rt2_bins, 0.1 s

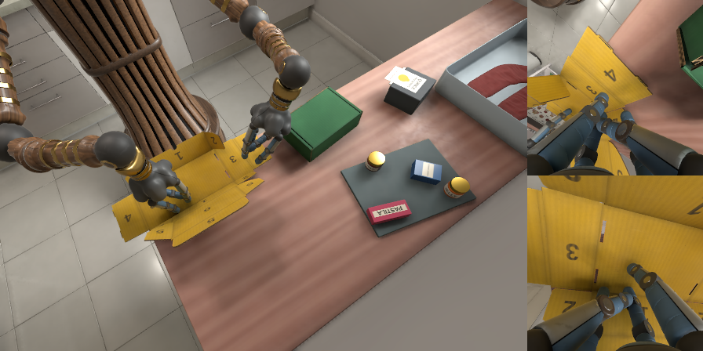R 757 -95 811, 5 9 -100, 56 82 10, 0, tips 0 26 161, 36 6 190, -1 35 190, -33 3 190. L 768 200 829, -1 -52 -86, 1 86 -52, 0, tips 0 -28 160, 24 -5 188, -1 -36 190, -31 -3 190. Base. Camera 1218 7 1575, -42 19 -89, 54 84 -8

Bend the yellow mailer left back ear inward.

0 128 128 128 128 128 128 255 128 128 128 128 128 128 128 128 128 129 128 128 145 130 128 124 128 133 255 128 128 128 128 128 128 128 128 128 128 128 128 128 128 128
